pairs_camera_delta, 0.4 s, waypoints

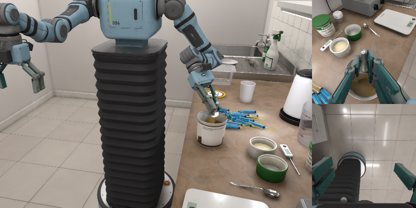R -438 -47 826, 0 91 41, -98 -9 18, 120. L 212 8 919, 35 86 -37, -92 23 -33, 14. Camera 536, 0 -91 -41

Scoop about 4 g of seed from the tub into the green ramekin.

R: position x=+0 y=+0 z=+0 grip=+1 | L: position x=+4 y=-37 z=-39 rotation rx=+3.8 ry=+2.4 rz=+2.1 grip=-14
